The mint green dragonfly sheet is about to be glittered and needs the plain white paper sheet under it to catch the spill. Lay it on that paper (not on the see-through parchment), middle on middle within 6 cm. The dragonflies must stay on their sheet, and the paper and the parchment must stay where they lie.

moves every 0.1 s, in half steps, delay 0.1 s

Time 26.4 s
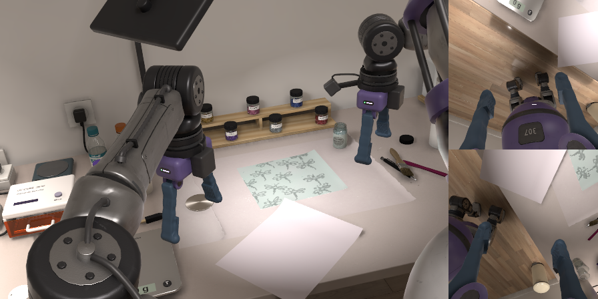C529 R561625464500600500555500583100e641568454 L477621413500600500555500583100e461578335

hold
R500500502
R494498513501502504500
R487494530504506511500
R480490551505508517500e508528511
R476486573506512523500e509542520
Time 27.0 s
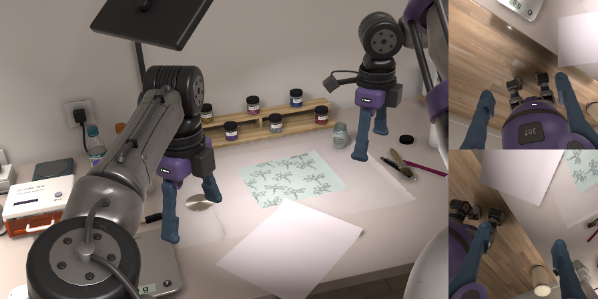C529 R559624469494600502558502582100e642571455 L477621413500600500555500583100e461578335

R475486595510516528500e509550522
R476484614511520530500e508558524
R479488630513524532500e504568527
R487494648515528535500e500576528
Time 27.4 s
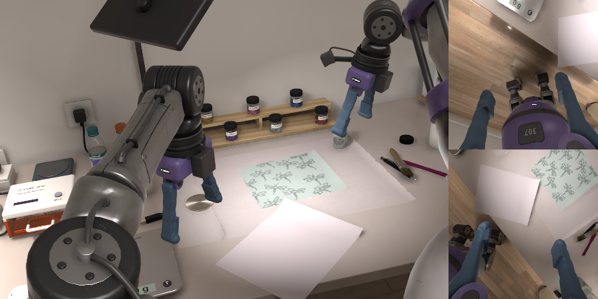C529 R553621495471595512568512572100e643584461 L477620412500600500555500583100e461578335

R495506657515530533500e491578529
R504520663514532529500e481582531
R510538664513534522500e469584529
R513558658513534518500e463586531
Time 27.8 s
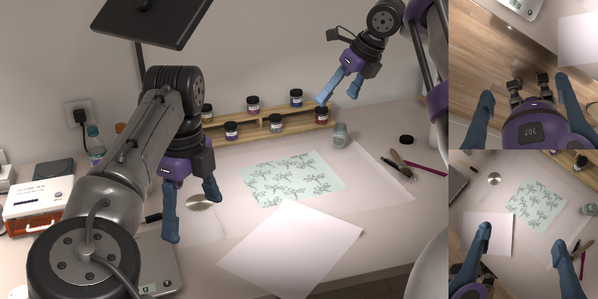C529 R554625531456585529580522556100e638603468 L477620413500600500555500583100e461578335

R515578648512534512500e453582527
R511590633509532506500e441572525
R506600614508528501500
R499608593509524495500
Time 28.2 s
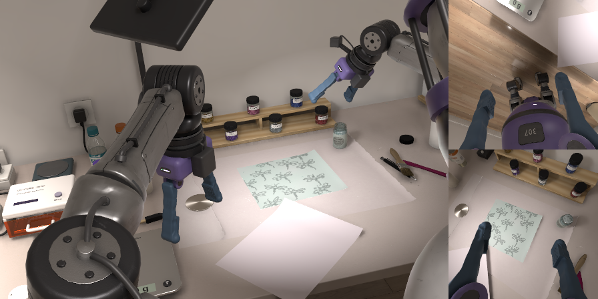C529 R557642557459581542588525540100e625620473 L477621413500600500555500583100e461578335

R492610574508520489500
R487606559506516487500
R481596544504512485500
R477584529505508483500
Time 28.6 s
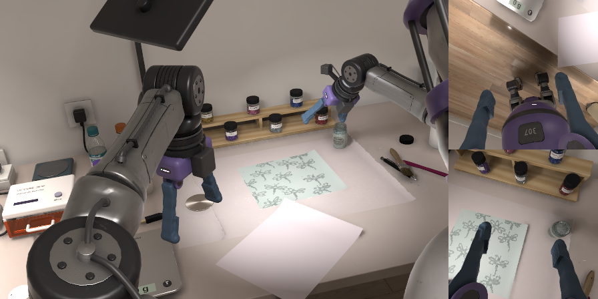C529 R554665572471582550594517529100e608630476 L477620413500600500555500583100e461578335

R477570519507504483500
R478556513506502485500
R481542507504500488500
R484530501502500490500
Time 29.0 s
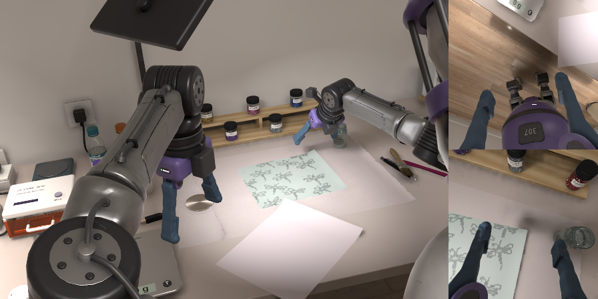C529 R549680576482583553596504527100e597634476 L477620413500600500555500583100e461578335

R490518500501500492500
R496510501
R498502502
hold
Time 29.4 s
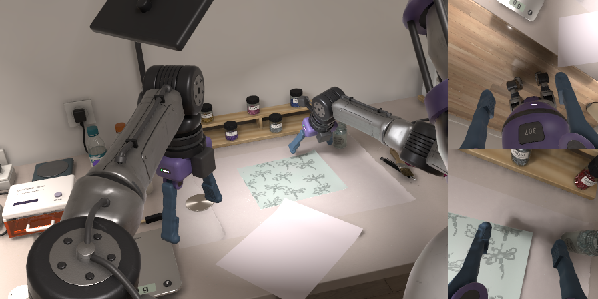C529 R547684576485583554596500527100e593634476 L477620413500600500555500583100e461578335

hold
hold
R502502500500500500460
R503506505500500500460
R505508507500500500460
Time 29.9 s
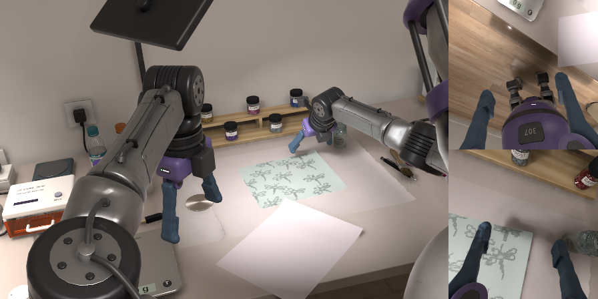C529 R548684577485583554596500527079e592634476 L477620413500600500555500583100e461578335

R503508507500500500465
R503508507
R501506506
R501508506
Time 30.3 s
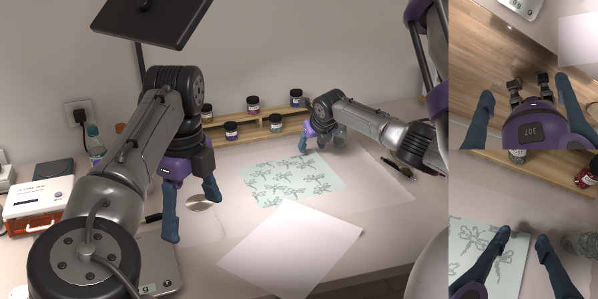C529 R548686578485583554596500527044e590633476 L477620413500600500555500583100e461578335

R501510504
R502510500
R500510500
R500512500
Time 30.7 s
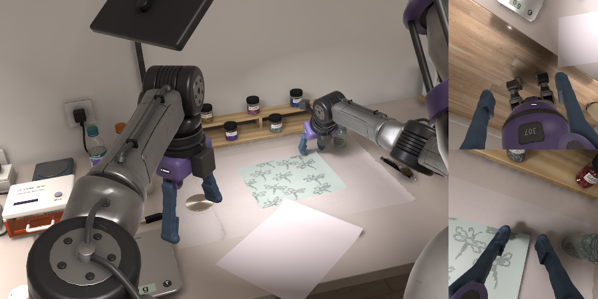C529 R549688579485583554596500527044e588634476 L477620413500600500555500583100e461578335

R498512500
R500510500
R500510500
R502514500
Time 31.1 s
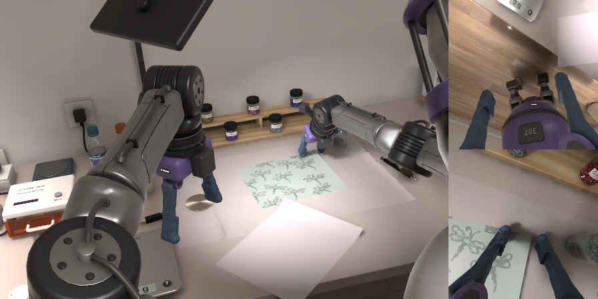C529 R548690579485583554596500527044e587634476 L477620412500600500555500583100e461578335

R500502500
hold
hold
hold
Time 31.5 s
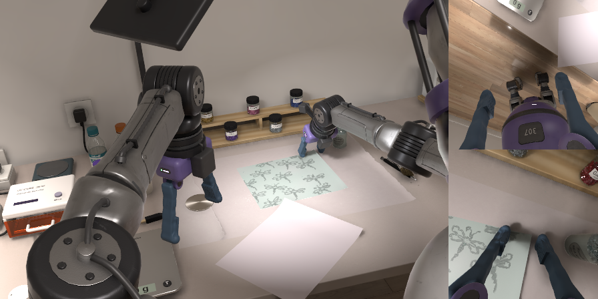C529 R548690579485583554596500527044e587634476 L477621413500600500555500583100e461578335

hold
hold
R502504500
R502506500
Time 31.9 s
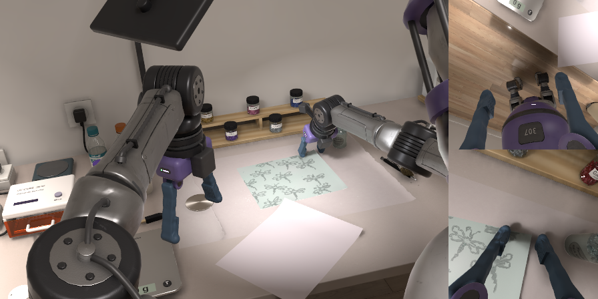C529 R548690579485583554596500527044e587634476 L477620412500600500555500583100e461578335

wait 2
R502508500500500498497
R502510500500500498494
R500510500
R498512500500502498490
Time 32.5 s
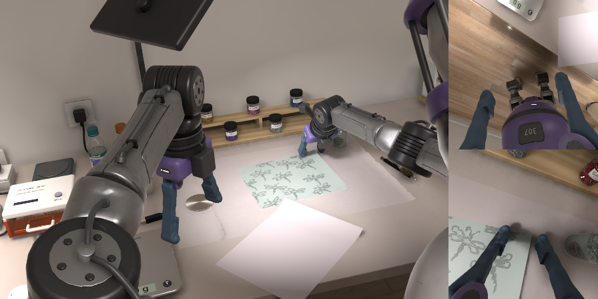C529 R548690579485583554596500527039e587634476 L477620412500600500555500583100e461578335

R498510498501502496500
R496510497501500492496
R496508499502500486500
R496506499503500480496
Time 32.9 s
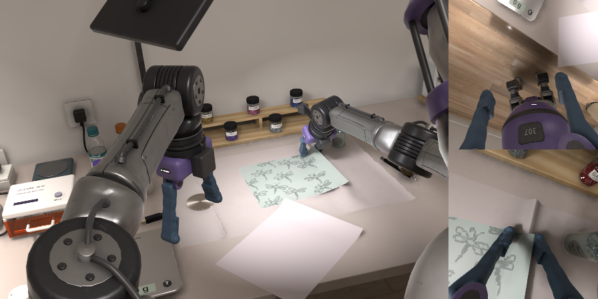C529 R548689579488582555596496526030e586634475 L477620412500600500555500583100e461578335

R494508499503500480500
R496508497505500483496
R496510497504500486500
R496510499501500492496
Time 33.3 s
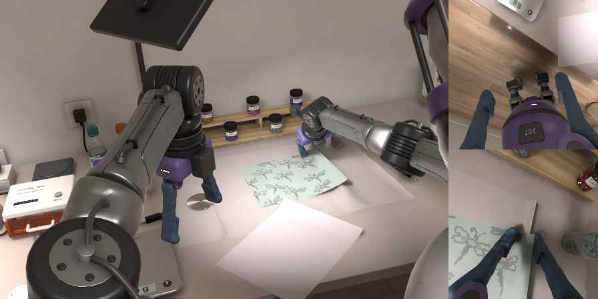C529 R546689578498581558595484526021e582634475 L477620412500600500555500583100e461578335

hold
R498510500498500498497
R496512499
R496512499500500498493
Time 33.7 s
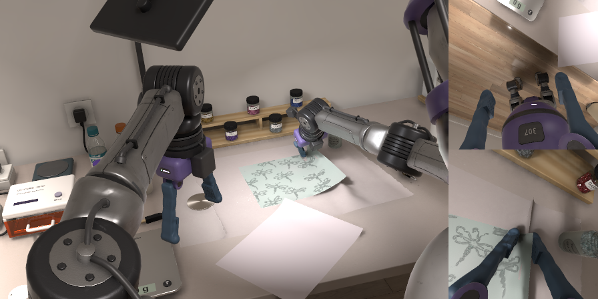C529 R546689578500581558595482526014e580633475 L477620412500600500555500583100e461578335

R500514500500500502493
R506514503497500506500
R506514503496500512495
R506512501496500514500
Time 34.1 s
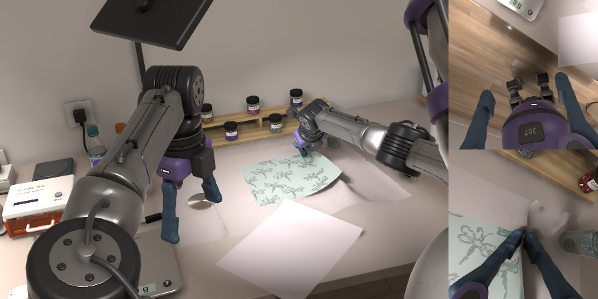C529 R546690579496582557596487526002e581633475 L477620412500600500555500583100e461578335

R502512500494500509500
R502510500
R500502498
R500490498500500500500
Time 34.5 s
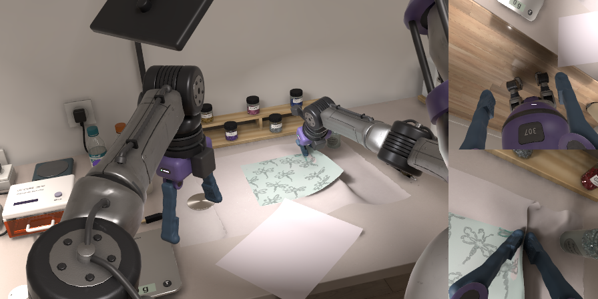C529 R546690579492583556596491526002e582633475 L477620412500600500555500583100e461578335

R498466498500500502500
R497444495499500504500
R499436496499500504500
R499442496
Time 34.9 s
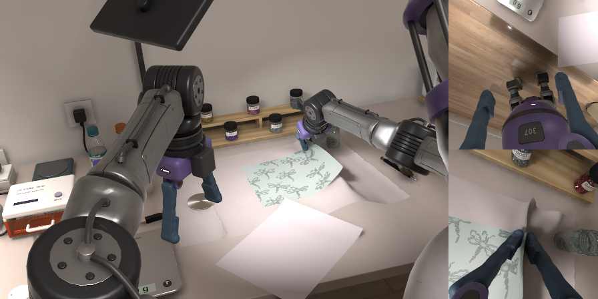C529 R546680578491583556596493526002e588632476 L477620412500600500555500583100e461578335

R498456498500498502500
R498472498500500502500
R498488500
hold
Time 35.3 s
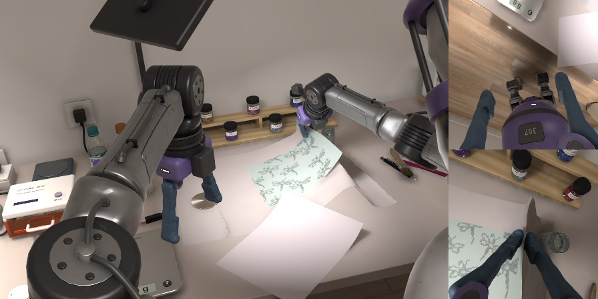C529 R545673577490583555596495526002e590630477 L477620413500600500555500583100e461578335

hold
hold
hold
hold
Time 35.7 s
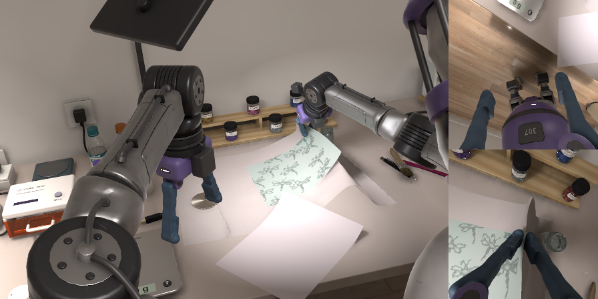C529 R545673577490583555596495526002e590630477 L477620413500600500555500583100e461578335

hold
hold
hold
hold
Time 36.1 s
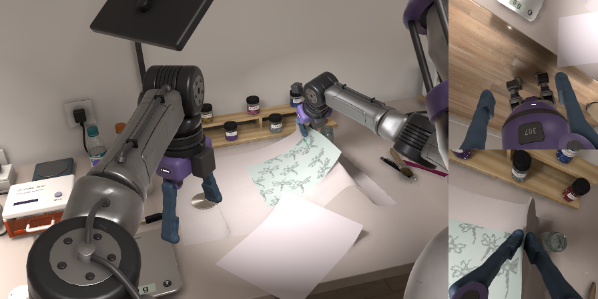C529 R545673577490583555596494526002e590630477 L477620413500600500555500583100e461578335

hold
hold
hold
hold
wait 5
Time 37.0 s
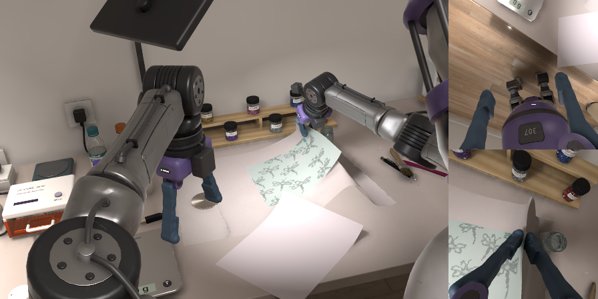C529 R545673577490583555596495526002e590630477 L477620413500600500555500583100e461578335

hold
R500508500
R500514500500500500536
R500510500
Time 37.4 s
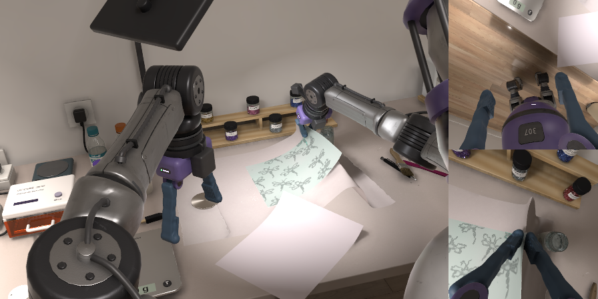C529 R545675577490583555596494526008e590631477 L477620413500600500555500583100e461578335

R500504500
hold
hold
hold
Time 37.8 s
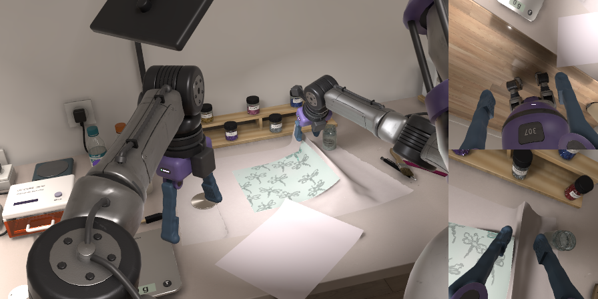C529 R545675577490583555596495526038e590631477 L477620413500600500555500583100e461578335

hold
hold
hold
hold
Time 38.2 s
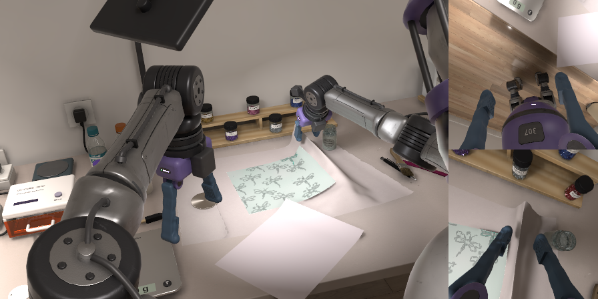C529 R545675577490583555596494526038e590631477 L477620413500600500555500583100e461578335

hold
hold
hold
hold
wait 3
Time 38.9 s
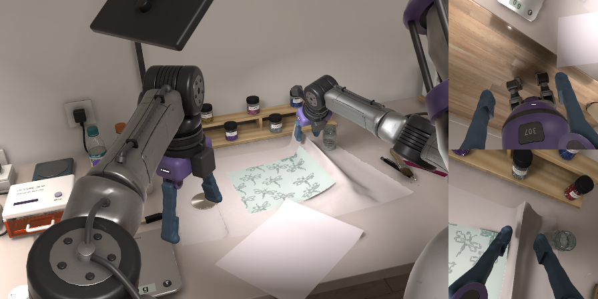C529 R545675577490583555596495526038e590631477 L477620413500600500555500583100e461578335

hold
R503496494500498502500
R508492485498498502495
R516488474497500504500
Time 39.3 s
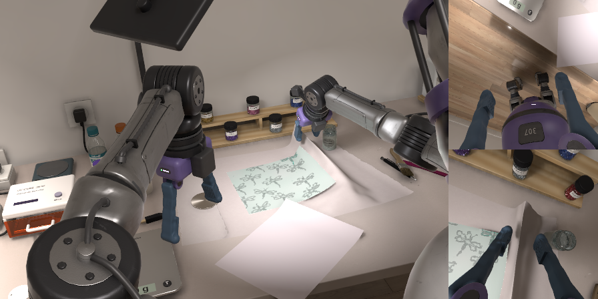C529 R546674576489583555596495527038e593632477 L477621413500600500555500583100e461578335

R524484465499498506489
R540490468497496506500
R552500480497494506494e578488492
R557512497497492504500
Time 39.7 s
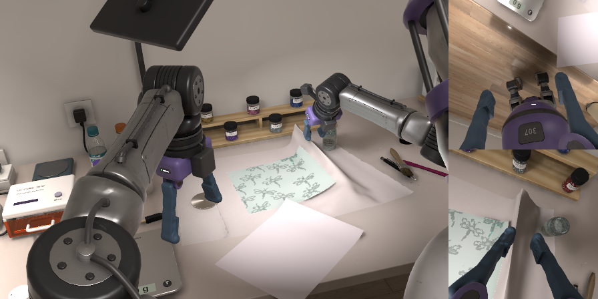C529 R554672570484583554596500529021e610632475 L477621413500600500555500583100e461578335

R559522511500492502495
R554528519500492500500
R550528518500492500500
R538528514500494500500
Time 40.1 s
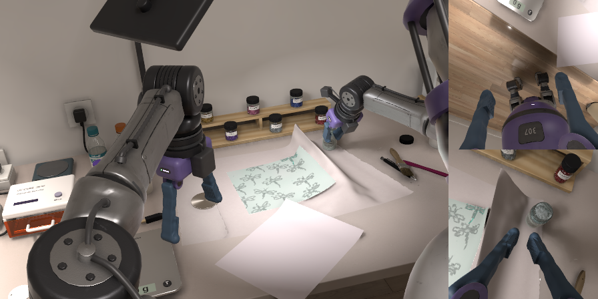C529 R565677572481583552594500535016e617631474 L477620413500600500555500583100e461578335

R525528510
R513532506
R508534503
R504532503
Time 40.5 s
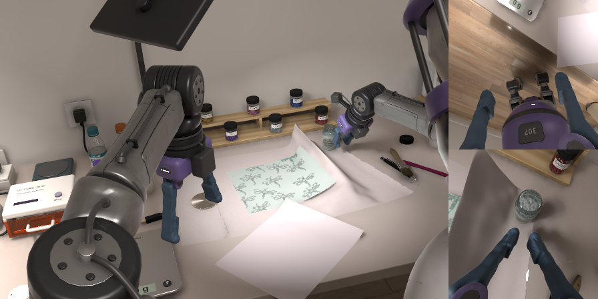C529 R570684574479583552593500536016e616633474 L477620413500600500555500583100e461578335

R502528502
R500522500
R500516500
R500510500
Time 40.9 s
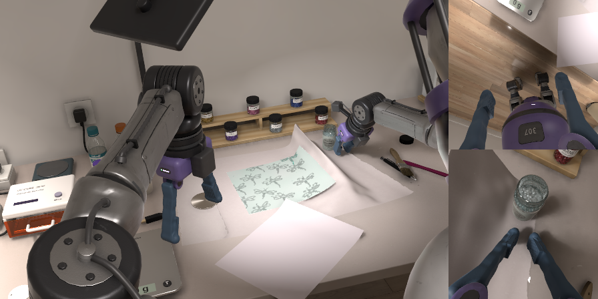C529 R570689575480583552593500536016e615635473 L477621413500600500555500583100e461578335

R500506500
R504504501500500500497
R506504501498502500500
R514504502498506500500
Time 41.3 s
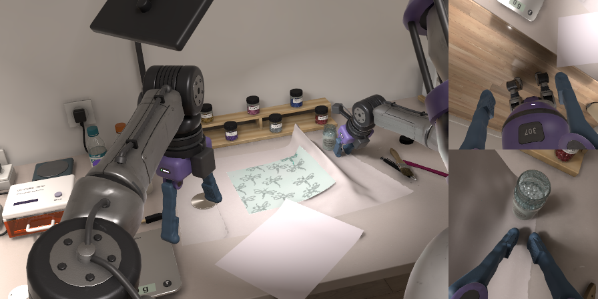C529 R571690575480583552593500536013e614635473 L477620412500600500555500583100e461578335

R520504501500508500500
R526504502500510500500
R528504502500512500500
R530504503500514500500
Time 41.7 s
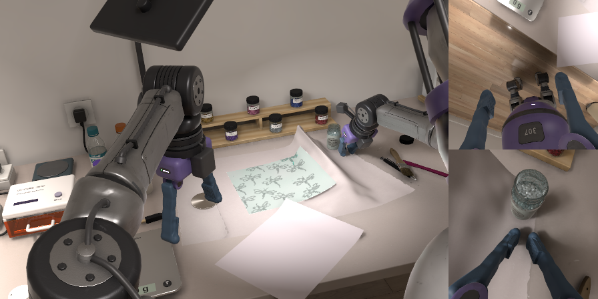C529 R575690575483583553595501530012e617634473 L477620412500600500555500583100e461578335

R530504503500514500500
R528504502498512500500
R522504501498510500500
R516504503
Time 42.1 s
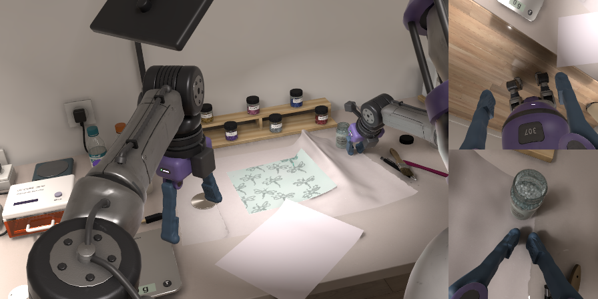C529 R581690576488583554598501521012e619633472 L477620412500600500555500583100e461578335

R510504502500504498500
R506504501
hold
hold
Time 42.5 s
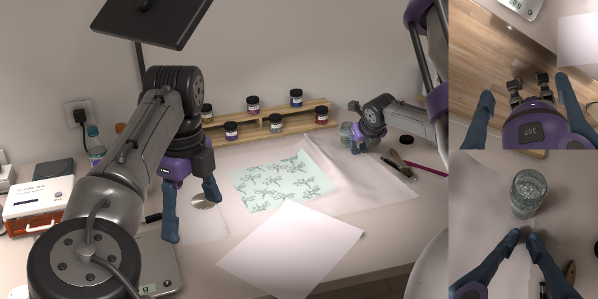C529 R583690576490583555598500518012e619633472 L477620412500600500555500583100e461578335

hold
hold
hold
hold
